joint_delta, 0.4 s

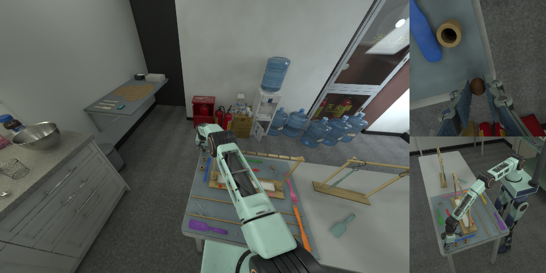R joints -25 82 0 42 -10 42 31, 712 279 803, 26 0 -96, 0 100 0, 22. Torso joints 456. Base. Camera 3 150 1599, 73 13 -67, 17 -98 0

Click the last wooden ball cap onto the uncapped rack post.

R530336498713502454487478 B500500500
